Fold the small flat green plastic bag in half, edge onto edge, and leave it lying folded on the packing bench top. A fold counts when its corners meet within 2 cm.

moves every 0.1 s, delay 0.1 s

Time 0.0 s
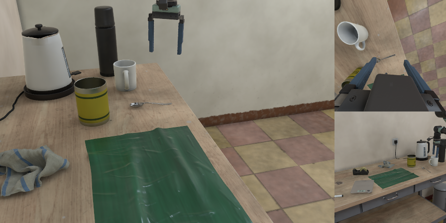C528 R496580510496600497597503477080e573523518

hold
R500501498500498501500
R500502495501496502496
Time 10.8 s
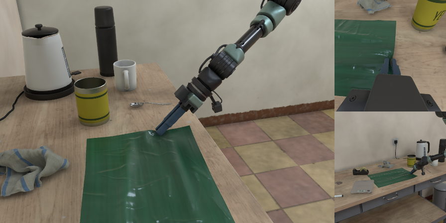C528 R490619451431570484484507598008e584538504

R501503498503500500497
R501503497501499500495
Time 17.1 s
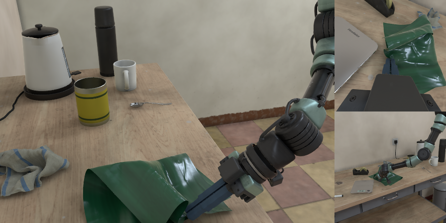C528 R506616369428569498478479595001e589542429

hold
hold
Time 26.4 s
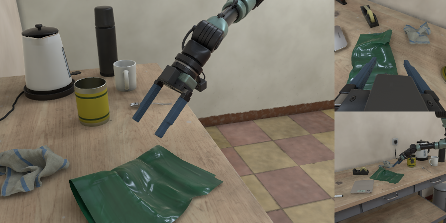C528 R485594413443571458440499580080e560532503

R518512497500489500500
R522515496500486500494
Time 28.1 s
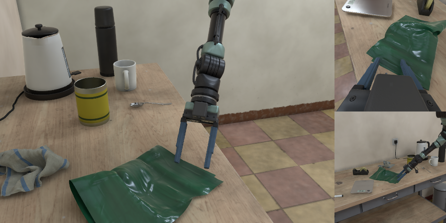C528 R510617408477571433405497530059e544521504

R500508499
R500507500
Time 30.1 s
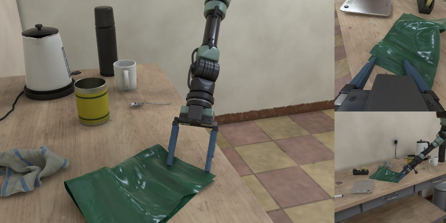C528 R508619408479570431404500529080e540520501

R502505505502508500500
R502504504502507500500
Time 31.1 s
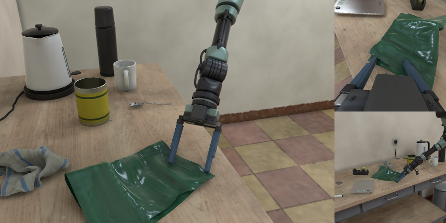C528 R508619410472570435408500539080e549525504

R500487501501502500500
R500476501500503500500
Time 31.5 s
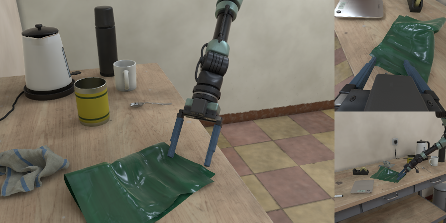C528 R508613410470571436409500542080e550524507

hold
hold
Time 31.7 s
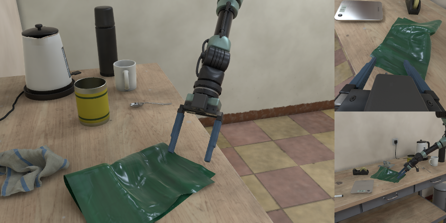C528 R508612410470571436409500542080e551523508

hold
hold
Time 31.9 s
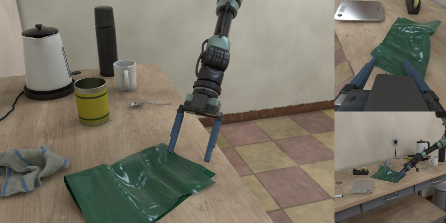C528 R508612410470571436409500542080e551523508

R494496498500501500495
R485492495501503499485
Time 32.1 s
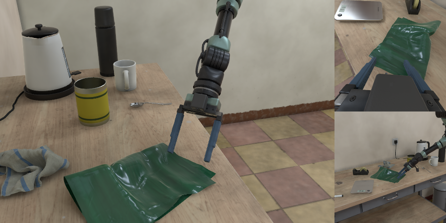C528 R508612410470571436410500543080e551523508

R477489492501506499500
R469486489501507499486
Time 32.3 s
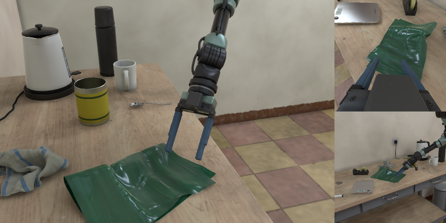C528 R504609409468571438411500545065e549522507

R461485486501509499500e479496483
R455485485502510499485
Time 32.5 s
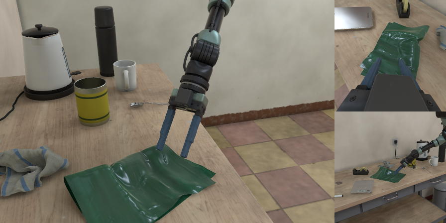C528 R496606406465572440414500551051e546522505

R452487484502510499500
R451490483501511499485
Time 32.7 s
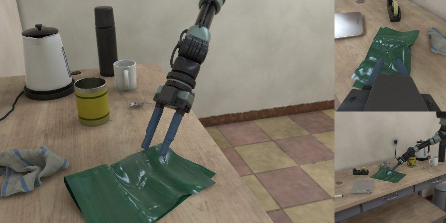C528 R486603403462574444418501557036e540520500

R451493483501511499500
R452496483502511499487
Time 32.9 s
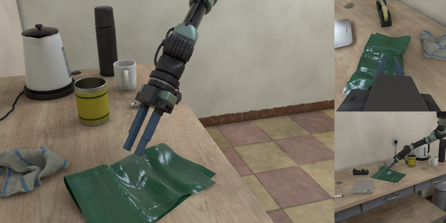C528 R475601399458574448423501564022e535520493

R452500484502510500500
R455505485501510500491
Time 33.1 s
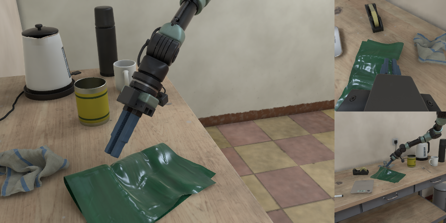C528 R464600396455576453429501570009e530519485

R462508487501509500500e488494456
R472511491501506500500e492495459
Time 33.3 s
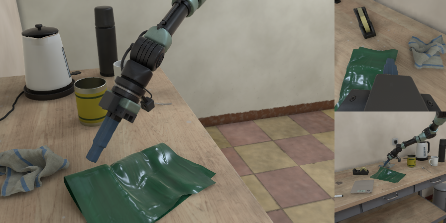C528 R454602393452576457434501575000e526518475

R484514496501503500500e499501471
R496517499e504506482
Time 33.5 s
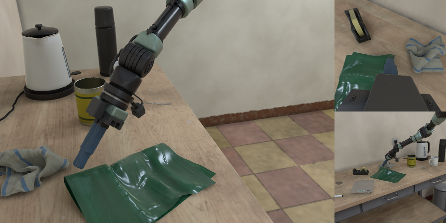C528 R449604391450577459437500577000e524517466

R501517499e505507486
R502516498e505506486
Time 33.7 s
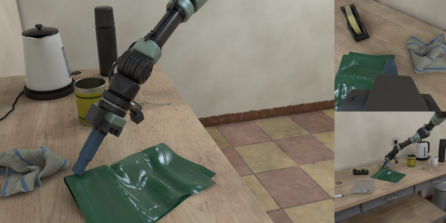C528 R449608391450577460437500578000e525518462

R503516498e506506486
R503514497e506505486
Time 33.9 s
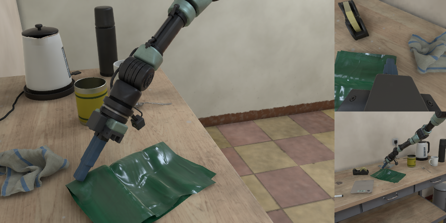C528 R449612390450577460437500578000e526519458

R504512496e505504486
R504511496e506504486
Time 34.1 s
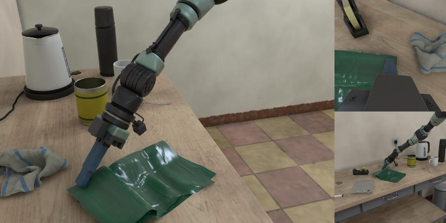C528 R450615389450577460437500578000e527520455

R504509496e506504488
R504507496e505503490
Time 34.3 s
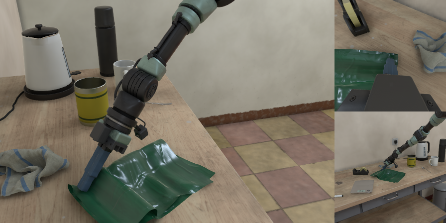C528 R451617388450577460437500578000e528521452

R502504498e503501494
R500502500e501500498
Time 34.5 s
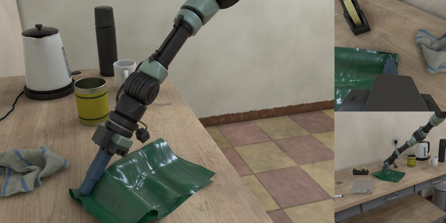C528 R452618388450577460437500578000e529522450

hold
hold
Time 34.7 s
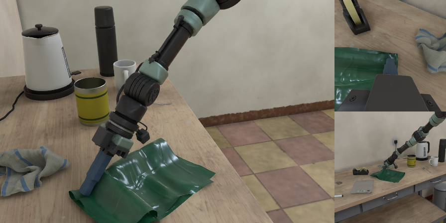C528 R451619388450577460437500578000e529522449

hold
hold
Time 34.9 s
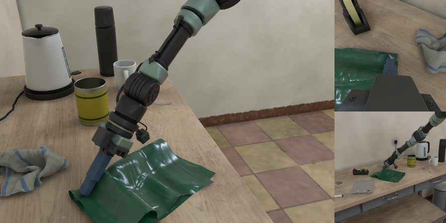C528 R451619388450577460437500578000e529522449

hold
hold
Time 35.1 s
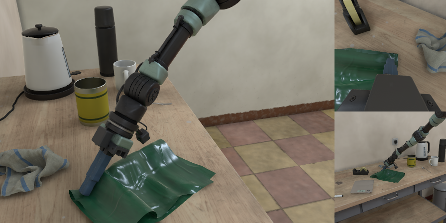C528 R451619388450577460437500578000e529522449

hold
hold
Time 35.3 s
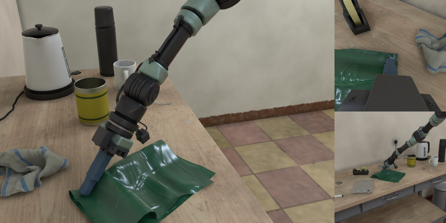C528 R451619388450577460437500578000e529522449

hold
hold
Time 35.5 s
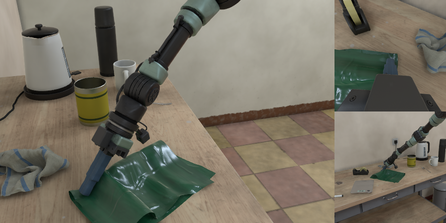C528 R451619388450577460437500578000e529522449

hold
hold
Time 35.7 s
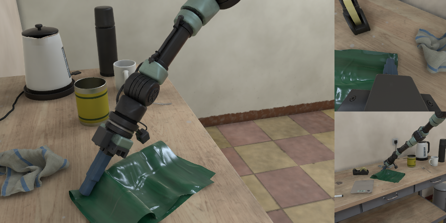C528 R451619388450577460437500578000e529522449

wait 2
R501492500
R503482500499499500500
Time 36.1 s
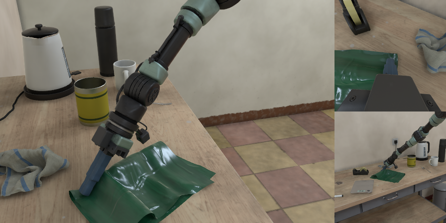C528 R452618388450577460437500578000e529522449

R506471503499498501500
R512465506499497501518
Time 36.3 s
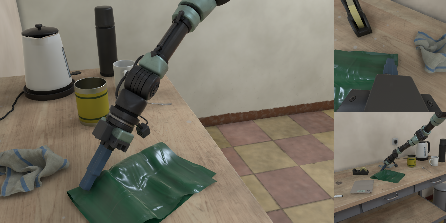C528 R452613388450576459436500577000e527521456

R518464508499497501500e499495548
R523468509499497501524e503496543
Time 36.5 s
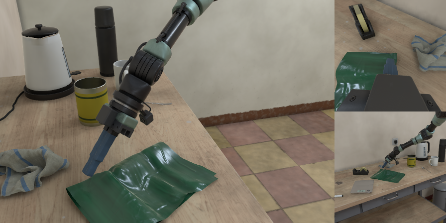C528 R455605390450576457435500576000e527520467

R521477508499497501500e505498532
R516486505e505499521
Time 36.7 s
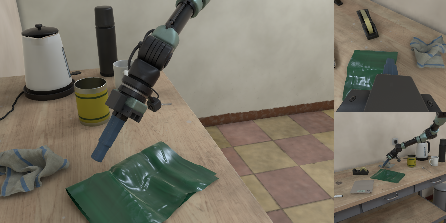C528 R460598392450575456433500575000e528520476

R509494502e503499510
R503499500500499500500
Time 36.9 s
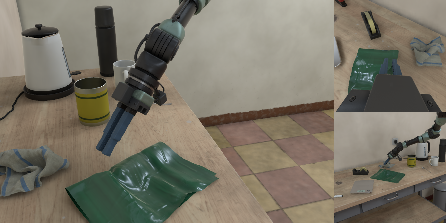C528 R463596393451574455433500574019e529519481

hold
hold
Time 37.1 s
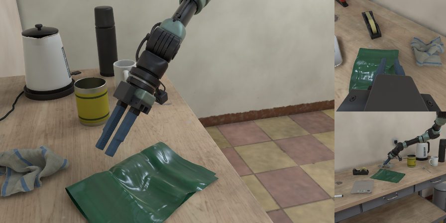C528 R464596393451574455432500573024e529519482

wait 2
R504496502500500500509
R509491504499500500528
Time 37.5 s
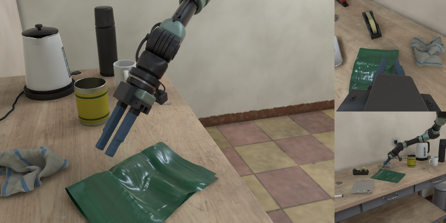C528 R464596393451574455432500573024e529519482

R514485506499500501500
R517481508499500501530
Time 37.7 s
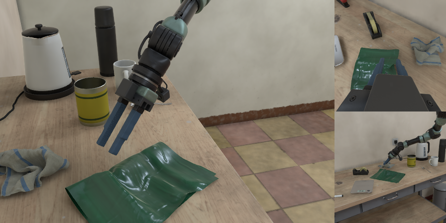C528 R465594393451574454432500573041e530519485

R518480508499500501500
R517481508499500501514
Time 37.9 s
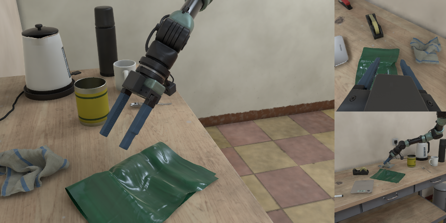C528 R469590395450573454432500573066e532520489

R514484506
R510489504
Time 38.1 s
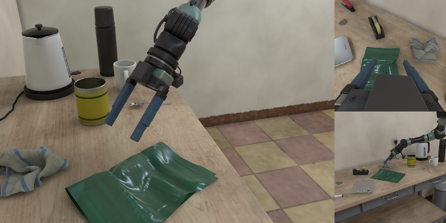C528 R473585397449572453432500573080e535520493

R505494502
hold
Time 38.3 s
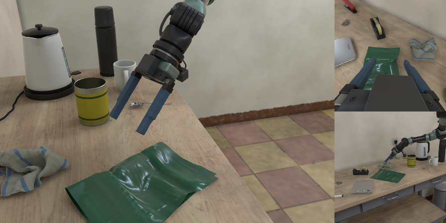C528 R476582398449572453432500573080e536519496

R500500500
hold
